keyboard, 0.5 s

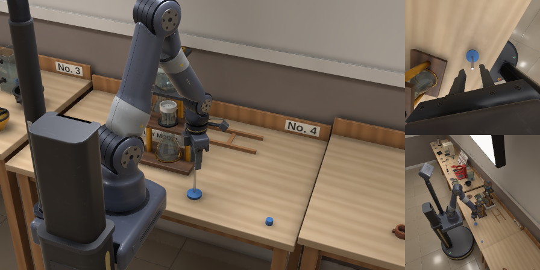R 15 999 1375, 1 100 0, 32 0 -95, 34. Base. Camera 1878, 2 55 84, 100 -4 0

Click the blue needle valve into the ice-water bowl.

> f57
